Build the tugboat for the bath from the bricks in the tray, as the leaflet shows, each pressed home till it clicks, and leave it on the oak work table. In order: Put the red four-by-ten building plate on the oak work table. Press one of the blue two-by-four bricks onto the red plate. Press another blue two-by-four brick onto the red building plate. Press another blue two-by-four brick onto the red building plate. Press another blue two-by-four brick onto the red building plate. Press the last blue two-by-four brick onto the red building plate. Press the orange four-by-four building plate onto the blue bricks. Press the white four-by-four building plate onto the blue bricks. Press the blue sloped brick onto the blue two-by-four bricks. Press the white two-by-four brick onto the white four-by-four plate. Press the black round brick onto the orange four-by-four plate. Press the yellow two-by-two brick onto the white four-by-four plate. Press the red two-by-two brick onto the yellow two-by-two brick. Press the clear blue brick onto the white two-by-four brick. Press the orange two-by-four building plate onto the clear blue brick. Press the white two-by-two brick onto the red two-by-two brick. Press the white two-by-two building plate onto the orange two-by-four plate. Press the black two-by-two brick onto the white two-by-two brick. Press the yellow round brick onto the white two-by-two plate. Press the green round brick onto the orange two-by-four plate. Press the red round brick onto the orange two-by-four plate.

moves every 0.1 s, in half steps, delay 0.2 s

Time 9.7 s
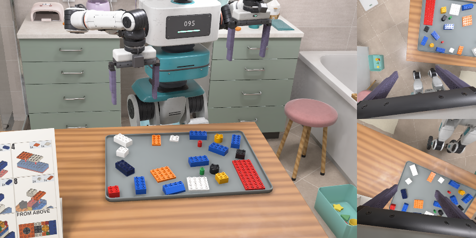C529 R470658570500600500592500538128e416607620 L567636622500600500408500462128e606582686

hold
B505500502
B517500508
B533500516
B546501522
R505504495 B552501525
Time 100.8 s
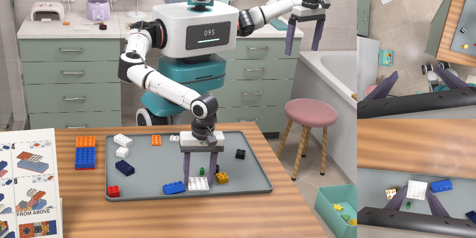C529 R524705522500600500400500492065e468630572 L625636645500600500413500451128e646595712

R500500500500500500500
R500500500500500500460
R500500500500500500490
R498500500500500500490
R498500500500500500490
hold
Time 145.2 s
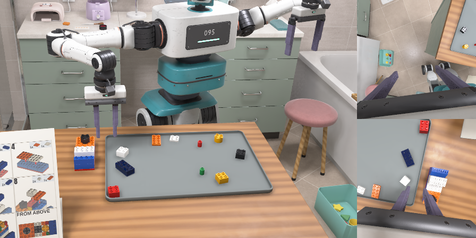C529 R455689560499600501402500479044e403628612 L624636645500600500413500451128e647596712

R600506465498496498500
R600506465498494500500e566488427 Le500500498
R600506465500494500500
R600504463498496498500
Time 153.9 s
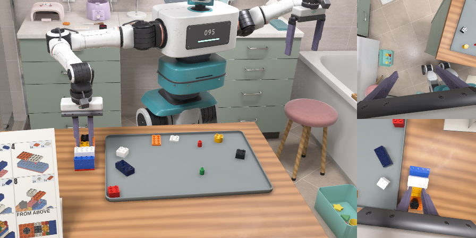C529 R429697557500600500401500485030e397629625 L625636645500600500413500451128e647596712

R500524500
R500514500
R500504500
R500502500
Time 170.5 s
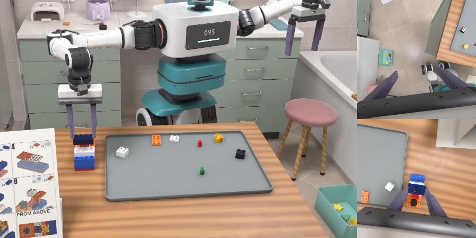C529 R430682549500600500401500485056e400628617 L625636645500600500413500451128e647596712

R500524500e502506502
R500520502e500506504
R500512502e500504504
R500506502
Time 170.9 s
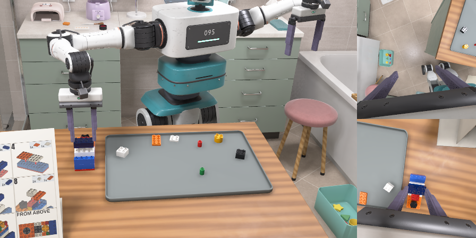C529 R430687549500600500401500485056e400629618 L625636645500600500413500451128e647596712

R500506502
R500506500
R500508500
R500514500
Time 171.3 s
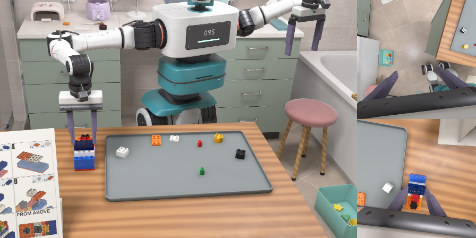C529 R430688550500600500401500485056e400629618 L625636645500600500413500451128e647596712

R500522500
R500530500
R500534500
R500532500
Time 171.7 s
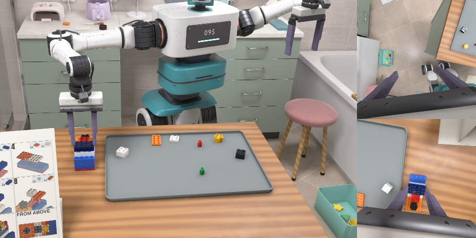C529 R430690550500600499401500485057e400629618 L625636645500600500413500451128e647596712

R500530500
R500518500
R500504500
R500502500
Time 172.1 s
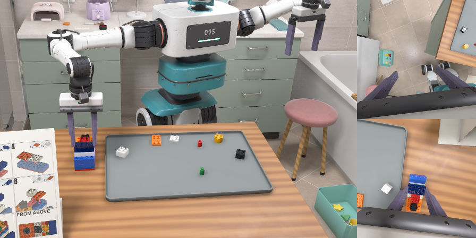C529 R430690550500600499401500485056e400629618 L625636646500600500413500451128e647596712

hold
hold
hold
R500500500
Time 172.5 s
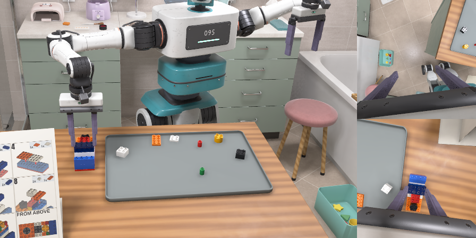C529 R430690550500600499401500485056e400629618 L625636645500600500413500451128e647596712

R500498500502500500510
R500498500502500500509
hold
hold
hold
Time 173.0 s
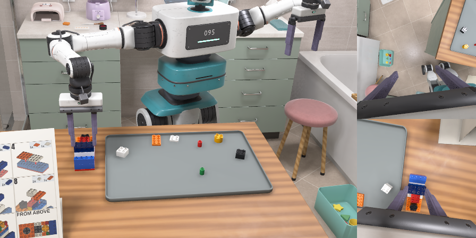C529 R430690550500600500401500485062e400629618 L624636645500600500413500451128e647596712

hold
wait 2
R500492500
R504484504
R525474515500502500500
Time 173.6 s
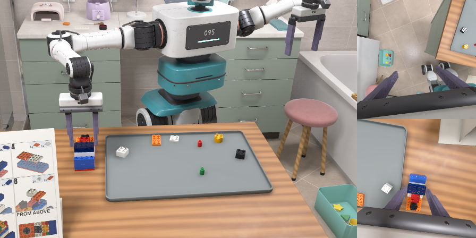C529 R430689550500600500401500485065e400629618 L624636645500600500413500451128e647596712

R546470530500502500467
R566484543500504500500
R581502552
R585512554500504498500
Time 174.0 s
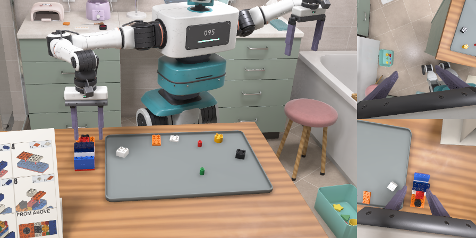C529 R439684556500600500401500487065e400629618 L625636645500600500413500451128e647596712

R585516554502504498500
R585518554502504498500
R585520552
R585520554502504500500
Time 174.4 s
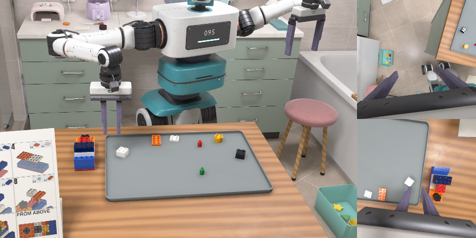C529 R456686566500600500401499490032e401628615 L624636645500600500413500451128e647596712

R583520554502504500500
R581520550500504498500
R577518548500504498500e536492450
R562520541502504498500e536490454 Le500496502
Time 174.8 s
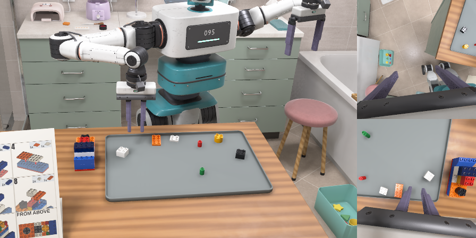C529 R475691578499600500400499492032e407628605 L625636645500600500413500451128e647596712

R548522530
R529520517
R512518509
R504512504
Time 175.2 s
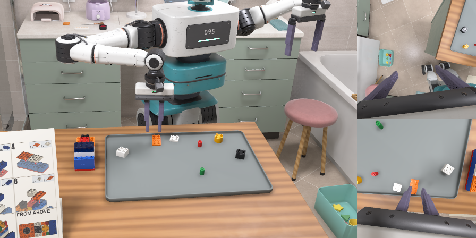C529 R488696586500600500400500495032e414626597 L625636645500600500413500451128e647595712

hold
hold
hold
hold
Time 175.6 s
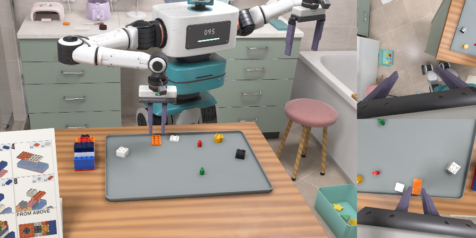C529 R488697587500600500400500495032e414627597 L625636645500600500413500451128e647595712

R500516496
R500534494
R500534498
R500526500
R500514500
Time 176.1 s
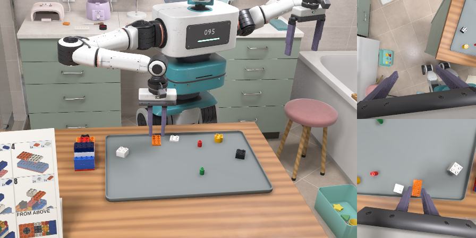C529 R488702586500600500400500494032e414628596 L625636645500600500413500451128e647595712

hold
hold
R500498500500500500467
hold
hold
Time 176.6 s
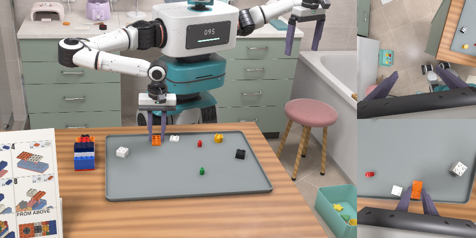C529 R488705586500600500400500495032e414628596 L624636645500600500413500451128e647595712

hold
hold
hold
R500472500
R498446498500504500500
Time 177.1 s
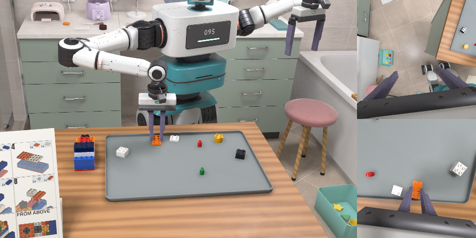C529 R488704586500600500400500495024e414628596 L625636645500600500413500451128e647595712

R481442489500520500500
R463448478500538502500
R446460467500548502500
R436474459500550500500
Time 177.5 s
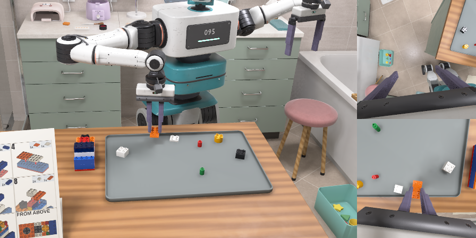C529 R484692584500600500401500510024e411626600 L625636645500600500413500451128e647595712

R430480456500550500500
R428482456500550502500
R430482456500550502500e480510533
R430482456500550502500e485510529
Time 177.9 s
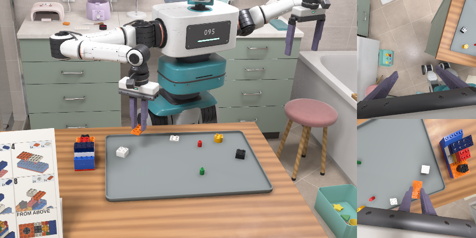C529 R469687574501600500412500547024e404627611 L624636645500600500413500451128e647595712

R430482456500550500500e487508525
R430482456498550500500e491504520
R430486456498550502500e495502514
R430490454500548502500e496502508
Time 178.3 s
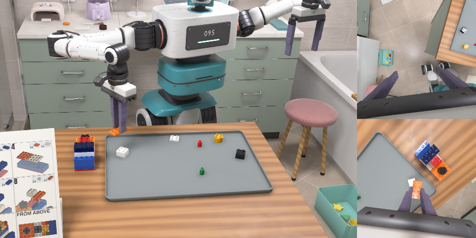C529 R451683563501600500441500581024e400629616 L624636645500600500413500451128e647596712

R428494456500548502500e498502506
R432498457498548502500e502500502
R440504461498542502500e502500498
R452510468500532502500
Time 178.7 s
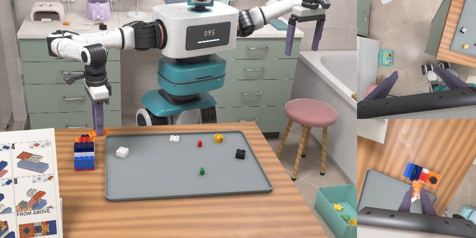C529 R437681554501600500470500596024e400629618 L624636645500600500413500451128e647596712

R471514481500518502500
R488516493
R496510498498500500500
hold
